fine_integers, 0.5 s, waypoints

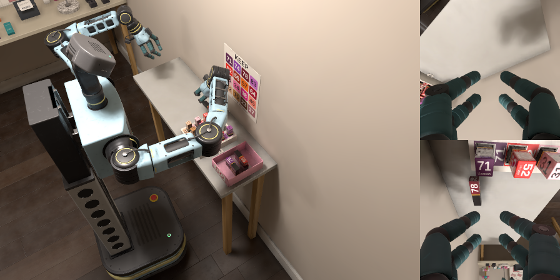R 488 126 121, -10 49 -87, -98 -18 1, 26, tips 19 -21 131, 19 21 131, -19 21 131, -19 -21 131. L 375 431 188, 41 -22 -88, 48 88 0, 26, tips 19 21 131, 19 -21 131, -19 -21 131, -19 21 131. Base. Camera 76 -933 1228, 23 58 -78, 91 -42 -4
48755,12587,12111,-21200,17707,5779,2576,1855,-2087,13112,1857,2109,13117,-1857,2071,13111,-1857,-2060,13083,37461,43069,18767,6612,25784,-1626,2607,1874,2144,13134,1857,-2083,13149,-1857,-2078,13097,-1857,2097,13102,0,0,0

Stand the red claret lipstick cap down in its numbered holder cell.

51563,14052,6677,-21178,17579,5672,2541,1855,-2090,13109,1857,2119,13112,-1857,2017,13117,-1857,-2068,13078,37464,43045,18775,6616,25780,-1647,2673,1874,2148,13131,1857,-2093,13144,-1857,-2094,13091,-1857,2064,13093,-14,-19,-2
